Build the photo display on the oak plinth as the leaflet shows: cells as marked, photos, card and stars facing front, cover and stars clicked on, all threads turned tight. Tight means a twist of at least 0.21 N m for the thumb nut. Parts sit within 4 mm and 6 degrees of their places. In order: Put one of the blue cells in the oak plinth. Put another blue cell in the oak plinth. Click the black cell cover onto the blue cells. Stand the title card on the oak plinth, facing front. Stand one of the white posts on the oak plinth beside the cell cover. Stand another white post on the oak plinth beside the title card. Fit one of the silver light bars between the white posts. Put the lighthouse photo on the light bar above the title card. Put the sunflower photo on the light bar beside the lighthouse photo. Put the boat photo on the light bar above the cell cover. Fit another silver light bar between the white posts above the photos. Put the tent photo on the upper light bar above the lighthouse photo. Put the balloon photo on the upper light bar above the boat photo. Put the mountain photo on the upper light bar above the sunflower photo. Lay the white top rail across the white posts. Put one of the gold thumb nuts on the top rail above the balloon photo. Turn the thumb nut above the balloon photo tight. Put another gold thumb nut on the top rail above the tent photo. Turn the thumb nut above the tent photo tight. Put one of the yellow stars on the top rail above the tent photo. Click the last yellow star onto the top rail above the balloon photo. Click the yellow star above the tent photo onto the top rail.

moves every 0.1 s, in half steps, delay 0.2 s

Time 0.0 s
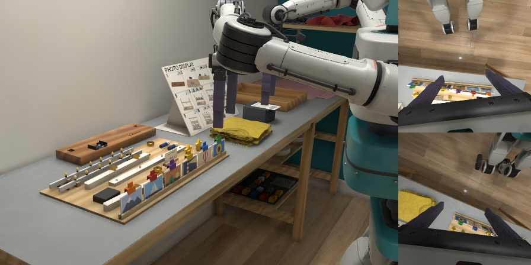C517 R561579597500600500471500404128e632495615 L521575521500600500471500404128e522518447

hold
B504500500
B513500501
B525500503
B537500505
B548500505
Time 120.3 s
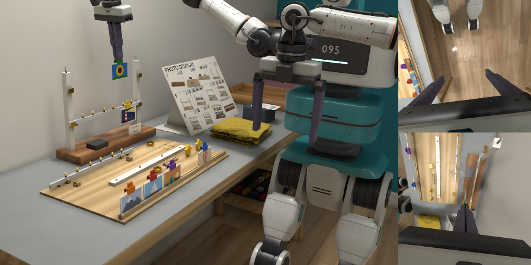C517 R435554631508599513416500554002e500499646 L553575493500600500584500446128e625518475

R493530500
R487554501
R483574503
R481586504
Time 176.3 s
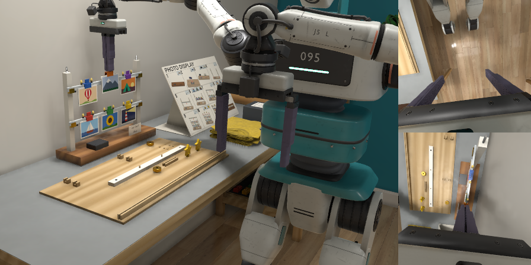C517 R426566633500600500416500555002e501500632 L530575456500600500585500447128e602518437

R500504500
R499508502500498500500
R496516502
R494522501
R496522502
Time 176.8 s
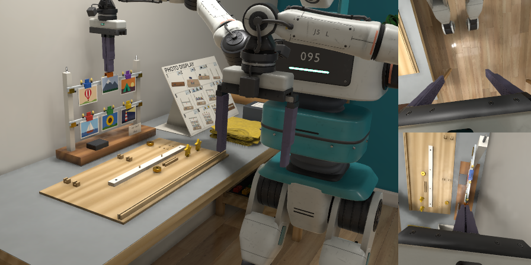C517 R426567633500600500416500554002e501500632 L530575456500600500585500447128e602518437

R497518501
R497512501499500502500
R499508502
hold
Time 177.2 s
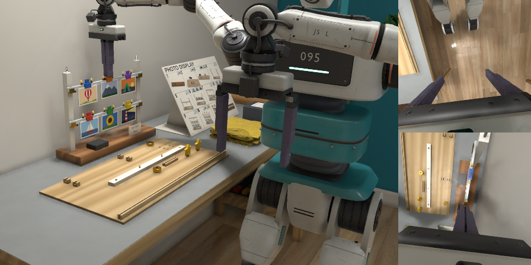C517 R425572633500600500416500554002e500502632 L530575456500600500585500447128e602518437

hold
hold
R499502502501500498515
hold
hold
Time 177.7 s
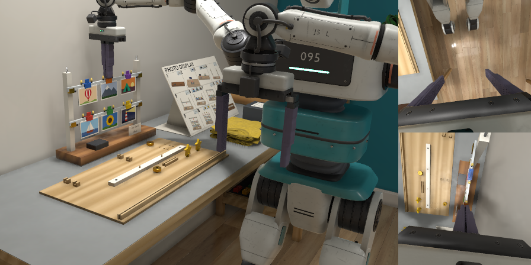C517 R425572634499600499416500554002e500502633 L530575456500600500585500447128e602518437

hold
hold
hold
hold
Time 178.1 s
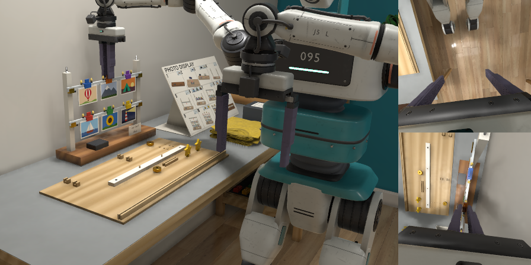C517 R425573634500600500416500554017e500502632 L530575456500600500585500447128e602518437

hold
R501488498
R502476497500500500525
R513462487
R525456474
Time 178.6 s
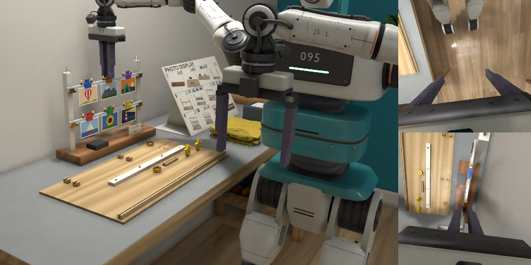C517 R425572634500600500416500554017e500502632 L530575456500600500585500447128e602518437

R542470456
R553496444
R554530442498498499500
R549558446
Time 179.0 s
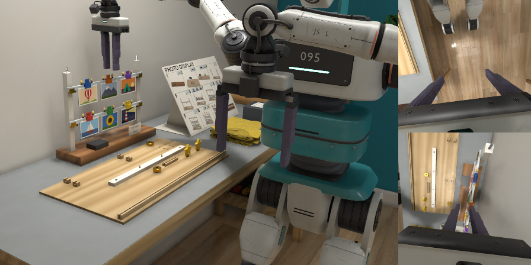C517 R430564628500600500416500554041e505497632 L530575456500600500585500447128e602518438

R545574451
R544578453
R544578453e511514512
R544578453
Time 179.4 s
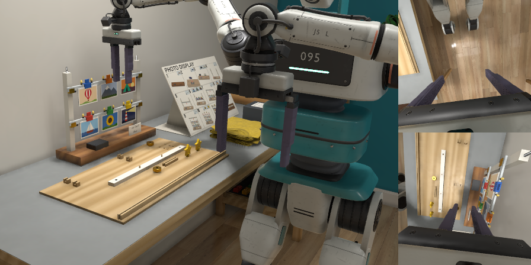C517 R441575616500600500415500553042e513496634 L530575456500600500585500447128e602518438

R542578451
R544578453500498500500
R544578453
R544578453
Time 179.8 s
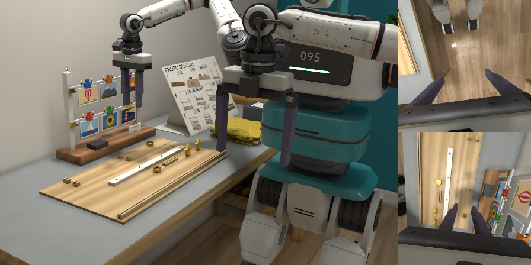C517 R451592605500600500415500553042e514498636 L530575456500600500585500447128e602518437

R543578454
R541576453e457518492
R538572458
R532564466
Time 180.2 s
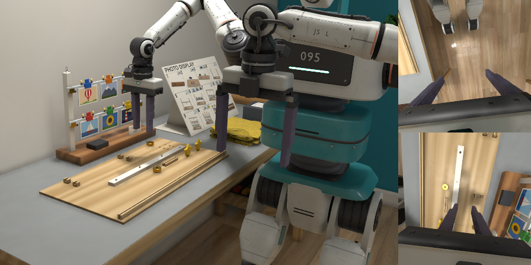C517 R462612593500600500415500552042e505501634 L530575456500600500585500447128e602518437

R519546479
R508528491
hold
R500502500
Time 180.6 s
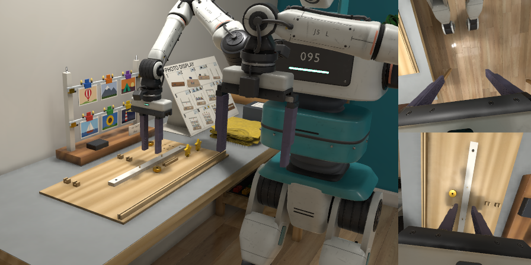C517 R468624587500600500415500552042e497504632 L530575456500600500585500447128e602518437

hold
hold
R498506499
R496512499
R496522499
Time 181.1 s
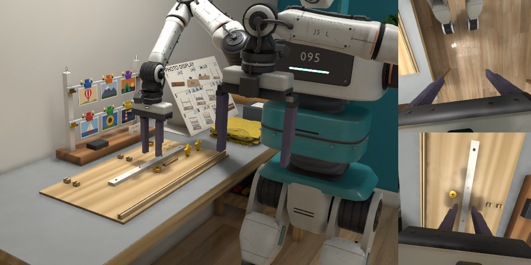C517 R468625587500600500415500552042e496505632 L530575456500600500585500447128e602518437

R496530499
R498534499
R500530500
R500520500
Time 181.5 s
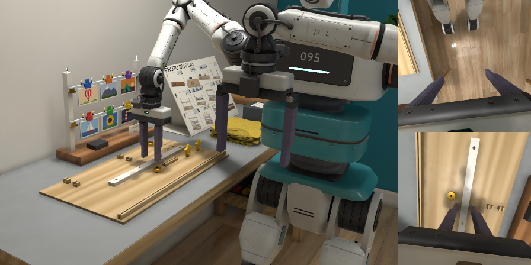C517 R467630587500600500415500552042e493507631 L530575456500600500585500447128e602518437

R500510500
hold
hold
R500500500500500500460
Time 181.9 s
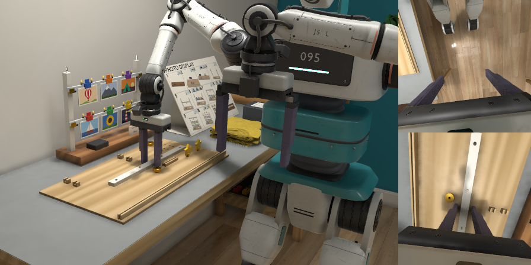C517 R467635587500600500415500552042e489510629 L530575456500600500585500447128e602518437

R500500500500500500460
R500500500500500500460
R500500500500500500466
hold
hold
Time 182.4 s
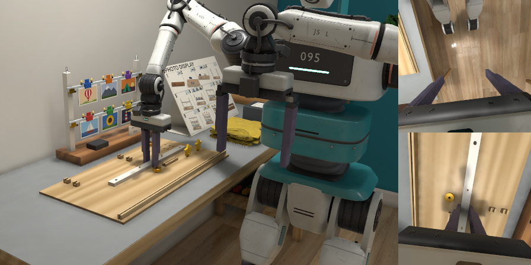C517 R467635587500600500415500552023e489510629 L530575456500600500585500447128e602518437

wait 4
R500492500
R499482502
R493462510e530482513
R485444519
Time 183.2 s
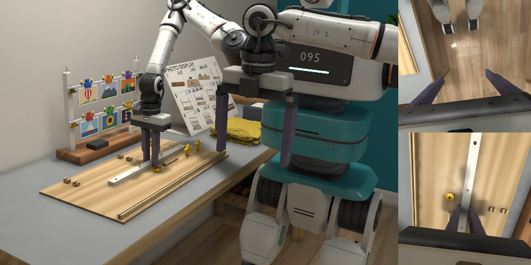C517 R467633587500600500415500552023e491509630 L530575456500600500585500447128e602518437

R477428530
R469416539
R465410541e564474517
R465412544e558484515
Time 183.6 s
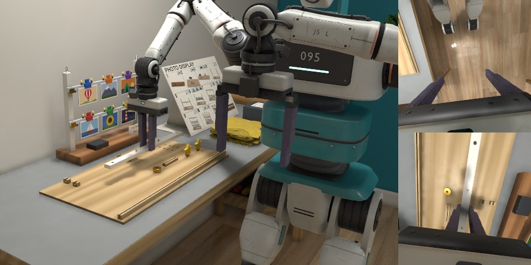C517 R462618593500600500415500552023e503501633 L530575456500600500585500447128e602518437

R464412546e547488510
R463410545500502500500e537488506
R463410545e528490502
R464412546
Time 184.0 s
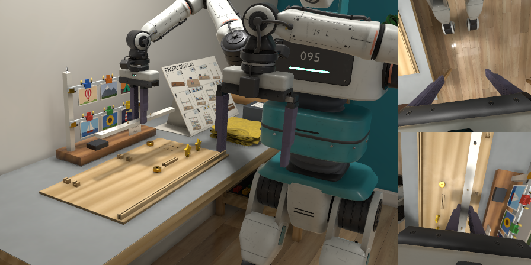C517 R455600602500600500415500553023e512499635 L530575456500600500585500447128e602518437

R465412544e509504504
R463412545e499530516
R463412545e485546522
R464412546503502499500e478534511
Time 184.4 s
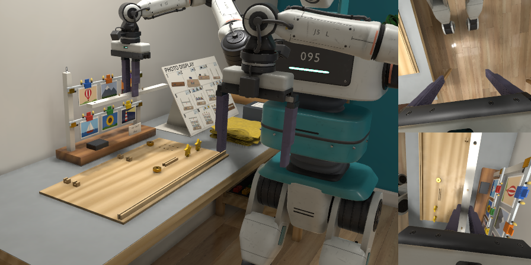C517 R446577613500600499415500553023e517500637 L530575456500600500585500447128e602518437

R464412546
R464416543
R467432538
R474452531500502500500
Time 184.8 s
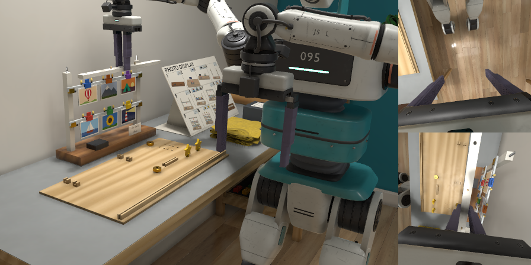C517 R438558623500600500416500554023e511502637 L530575456500600500585500447128e602518437

R484478520
R493498510
hold
hold
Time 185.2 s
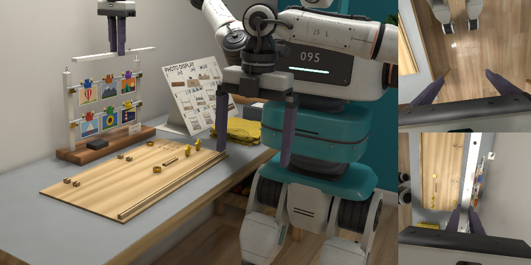C517 R435551628500600499416501554023e507500635 L530575456500600500585500447128e602518437

hold
R492502504
R484502509
R474502516502498501500
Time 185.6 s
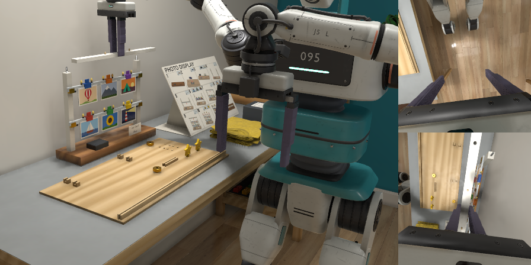C517 R434552628500600500416500554023e507501635 L530575456500600500585500447128e602518437

R464504521
R459504525
R459506525
R468510519501500503500
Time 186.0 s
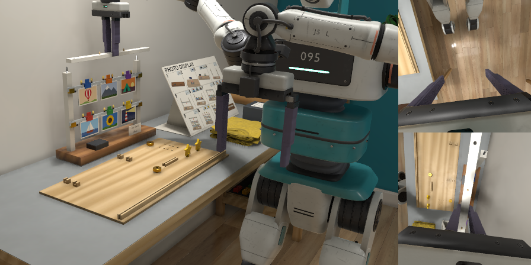C517 R427553632500600500416500554023e500502632 L530575456500600500585500447128e602518437

R479514513
R490518508
R496522502
R498522499
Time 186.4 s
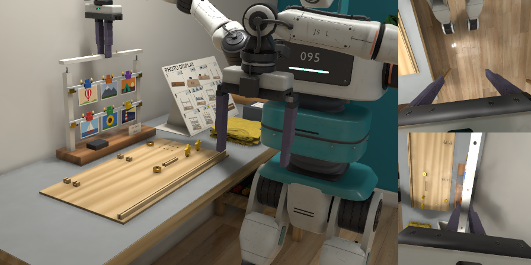C517 R422556636499600500416499554023e496504631 L530575456500600500585500447128e602518437

R498520499
R498520499
R497518501
R497520501
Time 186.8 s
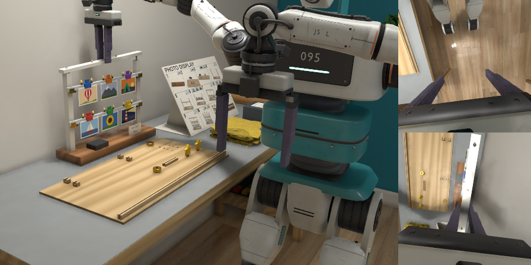C517 R422559636499600501416499554023e496505631 L530575456500600500585500447128e602518437

hold
R497522501
hold
hold
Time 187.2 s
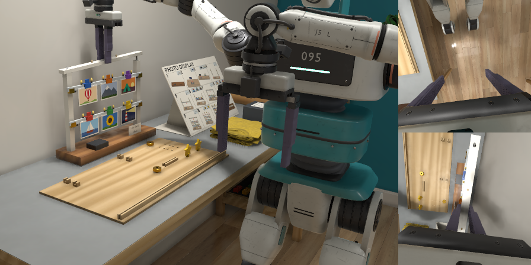C517 R422560636498600500416498554023e496505632 L530575456500600500585500447128e602518437

R498508499
R501498498
R503496499
hold
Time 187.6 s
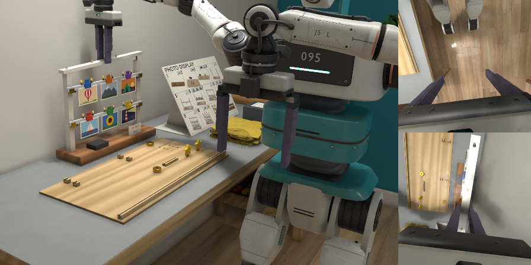C517 R421560635499600500416499554023e496505632 L530575456500600500585500447128e602518437

R503500499
R500504500
R500506500
R500508500
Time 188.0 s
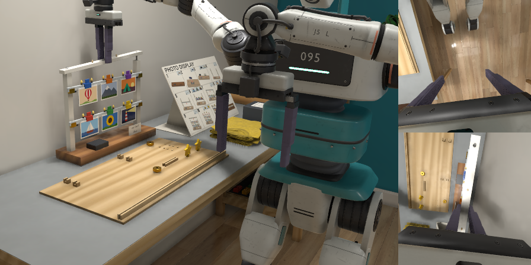C517 R422560635499600500416499554023e497505632 L530575456500600500585500447128e602518437

hold
hold
hold
R499508502
R498514503
